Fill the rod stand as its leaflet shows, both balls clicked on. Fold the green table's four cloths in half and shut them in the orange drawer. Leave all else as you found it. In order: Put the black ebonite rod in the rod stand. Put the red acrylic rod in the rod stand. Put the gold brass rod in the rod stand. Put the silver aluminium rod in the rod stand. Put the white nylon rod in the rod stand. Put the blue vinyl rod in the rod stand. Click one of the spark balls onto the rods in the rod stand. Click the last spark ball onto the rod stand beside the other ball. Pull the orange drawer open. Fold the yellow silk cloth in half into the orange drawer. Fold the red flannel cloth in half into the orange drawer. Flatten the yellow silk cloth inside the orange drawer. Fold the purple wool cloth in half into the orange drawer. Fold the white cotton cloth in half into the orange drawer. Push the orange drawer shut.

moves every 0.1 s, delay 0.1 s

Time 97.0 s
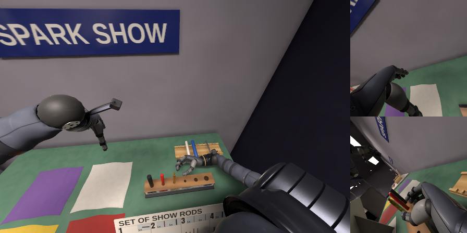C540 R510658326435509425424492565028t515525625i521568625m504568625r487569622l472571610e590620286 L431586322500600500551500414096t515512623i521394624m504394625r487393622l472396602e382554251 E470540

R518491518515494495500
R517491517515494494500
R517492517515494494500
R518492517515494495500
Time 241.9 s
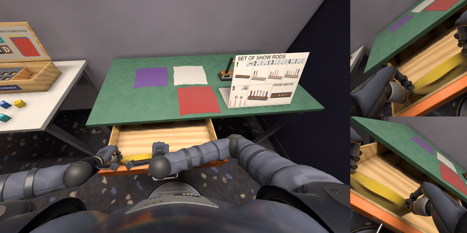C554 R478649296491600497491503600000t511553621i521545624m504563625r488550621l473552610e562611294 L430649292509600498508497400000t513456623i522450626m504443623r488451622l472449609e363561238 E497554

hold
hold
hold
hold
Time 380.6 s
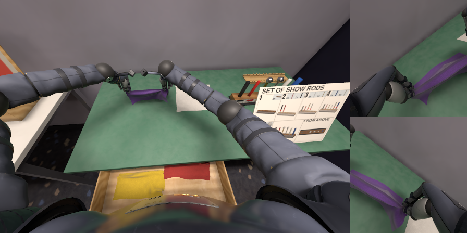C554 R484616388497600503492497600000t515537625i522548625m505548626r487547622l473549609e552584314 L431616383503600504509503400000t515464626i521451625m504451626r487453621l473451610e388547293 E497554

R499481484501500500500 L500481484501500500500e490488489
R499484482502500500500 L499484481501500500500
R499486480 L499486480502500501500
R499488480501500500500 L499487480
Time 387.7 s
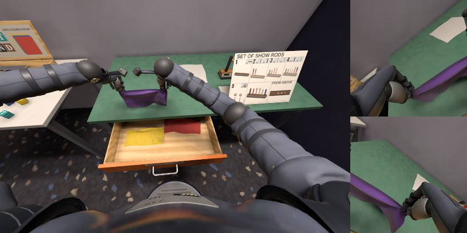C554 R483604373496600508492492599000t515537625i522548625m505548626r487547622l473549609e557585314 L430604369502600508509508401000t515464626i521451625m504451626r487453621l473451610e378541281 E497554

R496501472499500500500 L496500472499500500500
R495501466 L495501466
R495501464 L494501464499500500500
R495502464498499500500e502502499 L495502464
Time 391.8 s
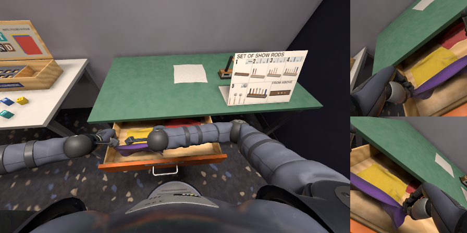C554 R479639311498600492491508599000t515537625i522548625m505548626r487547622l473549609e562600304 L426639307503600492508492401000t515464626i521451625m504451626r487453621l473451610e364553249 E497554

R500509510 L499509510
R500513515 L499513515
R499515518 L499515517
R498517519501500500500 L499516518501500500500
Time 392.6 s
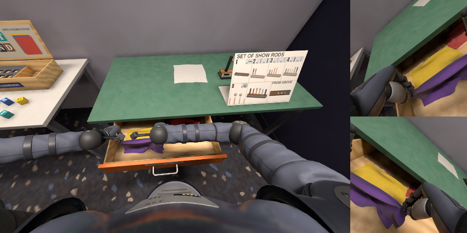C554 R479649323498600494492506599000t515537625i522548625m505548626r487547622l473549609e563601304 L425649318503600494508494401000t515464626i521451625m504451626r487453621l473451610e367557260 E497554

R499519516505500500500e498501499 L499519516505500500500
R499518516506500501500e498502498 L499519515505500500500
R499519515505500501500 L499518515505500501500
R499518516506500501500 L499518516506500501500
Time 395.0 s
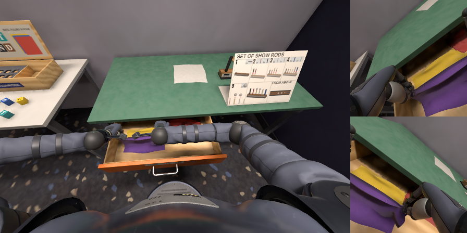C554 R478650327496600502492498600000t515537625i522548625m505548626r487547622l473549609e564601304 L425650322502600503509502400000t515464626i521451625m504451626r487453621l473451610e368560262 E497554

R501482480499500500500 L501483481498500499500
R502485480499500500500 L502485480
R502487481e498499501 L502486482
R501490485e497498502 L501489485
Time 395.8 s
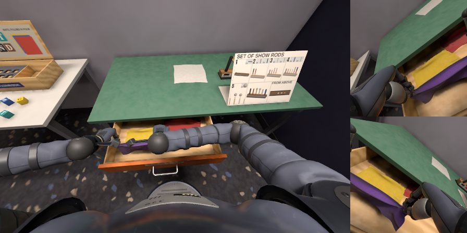C554 R479640315497600500492500600000t515537625i522548625m505548626r487547622l473549609e562601304 L426640310503600501509500400000t515464626i521451625m504451626r487453621l473451610e364555249 E497554

hold
hold
hold
R500500500
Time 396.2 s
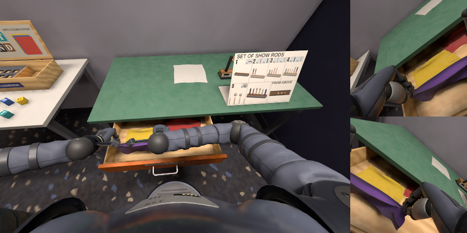C554 R479640315497600500492500600000t515537625i522548625m505548626r487547622l473549609e562601304 L426640310503600500509500400000t515464626i521451625m504451626r487453621l473451610e364555249 E497554

hold
hold
hold
hold
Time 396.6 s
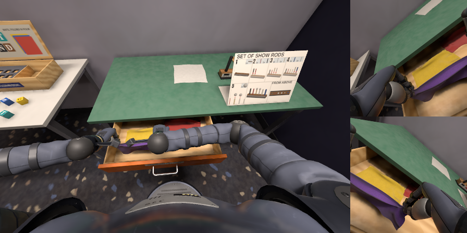C554 R479640315497600500492500600000t515537625i522548625m505548626r487547622l473549609e562601304 L426640310503600500509500400000t515464626i521451625m504451626r487453621l473451610e364555249 E497554

hold
hold
hold
R500498506501498500500 L499498506501500501500
R499496513502496500500 L498496513503500501500
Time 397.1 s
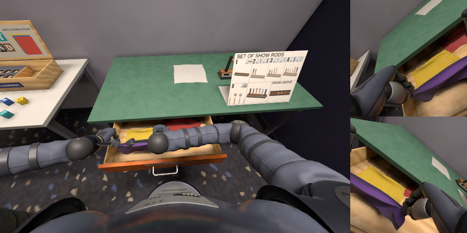C554 R479640315497600500491500600000t515537625i522548625m505548626r487547622l473549609e562601304 L426640310503600501509500400000t515464626i521451625m504451626r487453621l473451610e364555249 E497554

R499495519504495501500 L499494519504500500500e502497509
R499494523505494501500 L499494522505500500500
R499495525506494501500 L498495525506500501500
R499496526506494501500 L498497525506500501500
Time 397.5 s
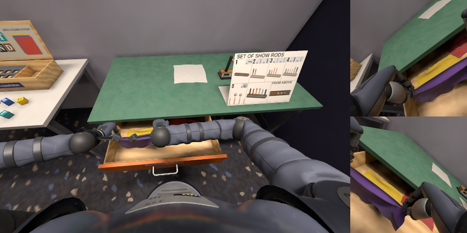C554 R478638324496600506484494598000t515537625i522548625m505548626r487547622l473549609e565598306 L425638319502600507509507401000t515464626i521451625m504451626r487453621l473451610e364555252 E497554

R498499525506493502500e510490506 L498498525506500500500
R498500525506493502500 L498499525506500500500
R499500524506494502500 L498500524506499501500
R499501522506494502500 L498501521506499501500
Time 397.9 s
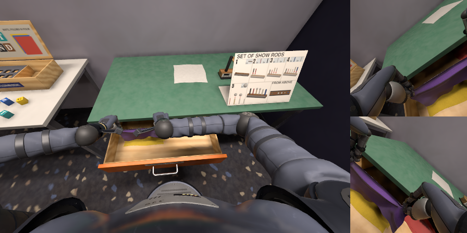C554 R478637335493599514474485595000t514537625i522548625m505548626r487547622l473549609e568593308 L425637330502599515509515402000t515464626i521451625m504451626r487453621l473451610e366556257 E497554

R499501517505495501500 L499501517505500500500e503501509
R500501512503497501500 L499500513504500500500e503498509
R500500506502498501500 L499500507e502500505
R501500502
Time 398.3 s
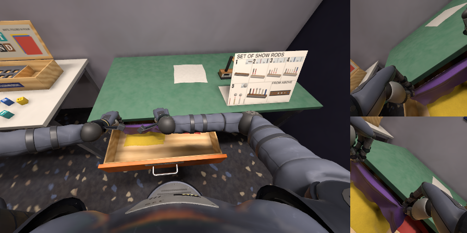C554 R477637342490598519469479593000t514537625i522548625m505548626r487547622l473549609e571592309 L424637337501598522509522403000t515464626i521451625m504451626r487453621l473451610e367556262 E497554

hold
hold
hold
hold
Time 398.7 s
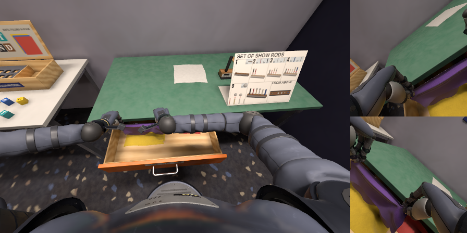C554 R477637342490598520469478592000t514537625i522548625m505548626r487547622l473549609e571592309 L424637337501598522509522403000t515464626i521451625m504451626r487453621l473451610e367557262 E497554

hold
hold
hold
hold
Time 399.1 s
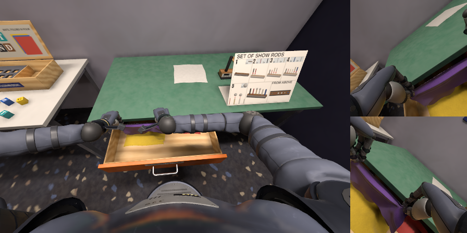C554 R477637342490598520469478592000t514537625i522548625m505548626r487547622l473549609e571592309 L424637337501598522509522403000t515464626i521451625m504451626r487453621l473451610e367557262 E497554

hold
hold
hold
hold
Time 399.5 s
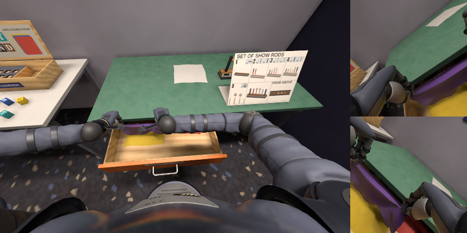C554 R477637342490598520469478592000t514537625i522548625m505548626r487547622l473549609e571592309 L424637337501598522509522403000t515464626i521451625m504451626r487453621l473451610e367557262 E497554

hold
hold
hold
hold
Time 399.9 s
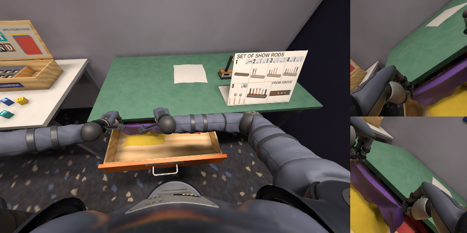C554 R477637342490598520469478592000t514537625i522548625m505548626r487547622l473549609e571592309 L424637337501598522509522403000t515464626i521451625m504451626r487453621l473451610e367557262 E497554

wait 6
R500504498 L500504498
R501509496501500500500 L500509495501500500500
R501514493 L500513492
R501515491501500500500 L501515491501500500500
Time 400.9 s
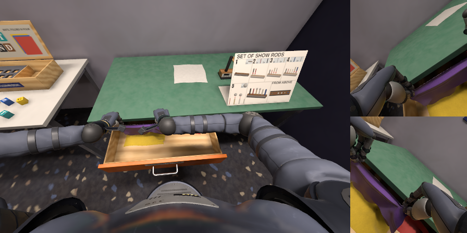C554 R477639341490597520469478592000t514537625i522548625m505548626r487547622l473549609e571593308 L424639336501597522509522403000t515464626i521451625m504451626r487453621l473451610e367558262 E497554

R501515489e500507495 L501516490
R501515488e500506495 L501515488
R501514488e500507495 L501515487
R501515487499500500500 L501514487499500500500
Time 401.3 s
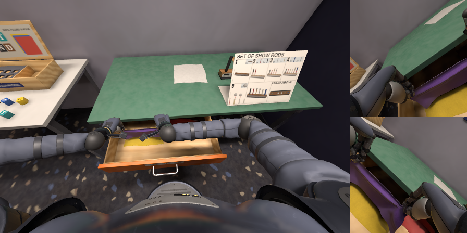C554 R477646337490597521469477592000t514537625i522548625m505548626r487547622l473549609e571596306 L424646332501597523509523403000t515464626i521451625m504451626r487453621l473451610e368561261 E497554

R501513486497501500500 L501513487497500500500
R501512486497501499500 L501512487497500500500
R501512486497501499500 L501513486496500500500
R501513486496502499500 L501513486496501500500
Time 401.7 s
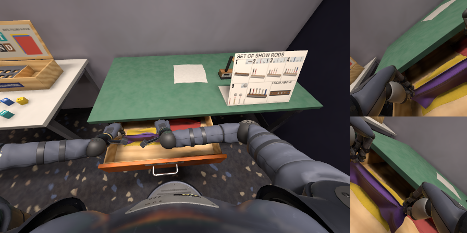C554 R478652331490598518469480593000t514537625i522548625m505548626r487547622l473549609e571600303 L425652327501598520509520403000t515464626i521451625m504451626r487453621l473451610e368563261 E497554

R502512487496502498500 L501511487496501500500
R501510488496502498500 L500510488496500500500
R501508490497501499500 L500508490497500499500
R501507493498501499500e498501499 L501507493497500499500e501499503
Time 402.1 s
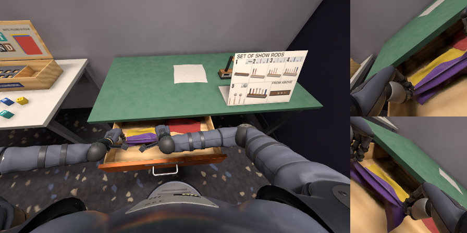C554 R478657325493599513472486595000t514537625i522548625m505548626r487547622l473549609e570603301 L425657321501599515509514401000t515464626i521451625m504451626r487453621l473451610e368565260 E497554

hold
R500501499499500500500
R500500500
hold
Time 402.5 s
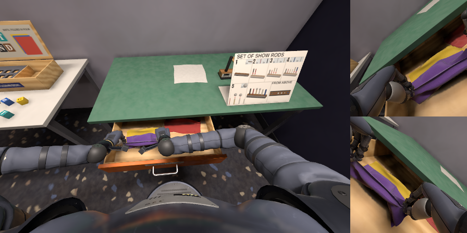C554 R478659323494599511472488595000t514537625i522548625m505548626r487547622l473549609e569604300 L426659319502599512509512401000t515464626i521451625m504451626r487453621l473451610e368565261 E497554

hold
hold
R500494502499502500500 L499494502499500500500
R500487504498503500500 L499488504498500500500
R499481505497504499500 L499482505497500500500
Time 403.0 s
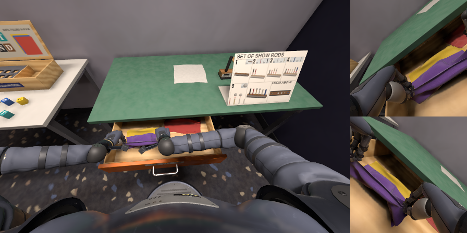C554 R479658323494599510473489596000t514537625i522548625m505548626r487547622l473549609e569604301 L425658319502599511509511401000t515464626i521451625m504451626r487453621l473451610e368564261 E497554

R500478505496505499500 L500478505496500500500
R500477503496506499500e494492508 L500476503496500500500
R501476500496506499500e493492508 L500476499496500500500
R500477494495505499500e493494506 L500477494495501500500
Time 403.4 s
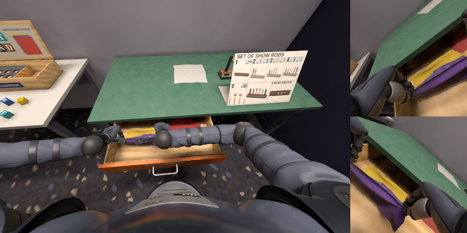C554 R478649325495600505480494598000t514537625i522548625m505548626r487547622l473549609e567601303 L425649321503600506509506401000t515464626i521451625m504451626r487453621l473451610e367559259 E497554

R501478490495505499500 L501478491495501500500
R501480489495505499500 L501481489495500500500
R501483489496504499500 L501483489495500499500
R501487491497503499500 L501487491
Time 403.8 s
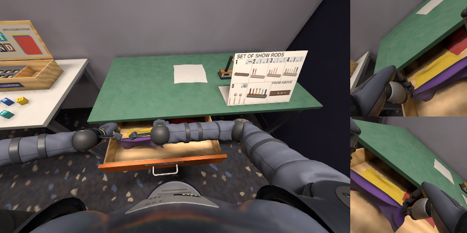C554 R479640322497600498488501599000t515537625i522548625m505548626r487547622l473549609e564599305 L426640317503600499509499400000t514464626i521451625m504451626r487453621l473451610e365555254 E497554

R501491493497502499500 L501490493498500500500
R500495496 L501495495
L500498499499500500500
hold
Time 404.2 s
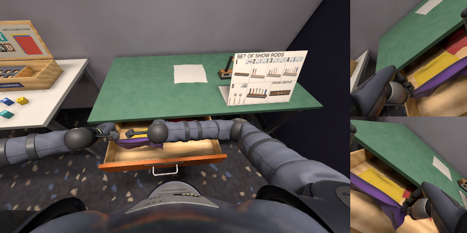C554 R479635318497600495491505599000t515537625i522548625m505548626r487547622l473549609e562599305 L426635314503600496509496400000t514464626i521451625m504451626r487453621l473451610e364553251 E497554

hold
hold
hold
hold
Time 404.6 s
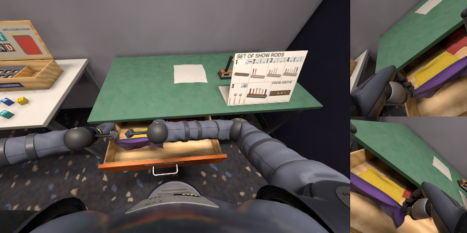C554 R479635318498600495491505599000t515537625i522548625m505548626r487547622l473549609e562599305 L426635314504600495508495400000t514464626i521451625m504451626r487453621l473451610e364553251 E497554

hold
hold
hold
hold
